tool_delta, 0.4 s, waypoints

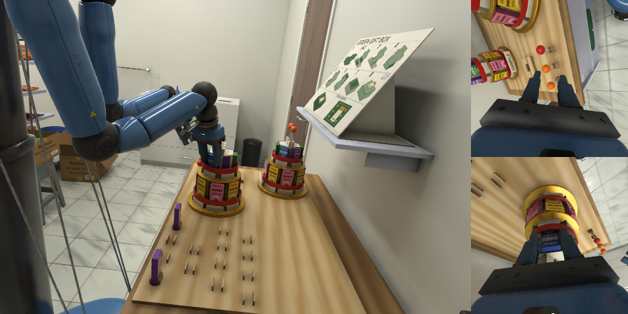R -44 330 897, 15 96 24, -85 0 52, 43. L -163 371 1219, 51 81 -27, -68 58 45, 36. Base. Camera 523, 4 33 94, 99 -11 0

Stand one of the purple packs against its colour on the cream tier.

R494499465500500501500 L500500500500500500500 B500500500
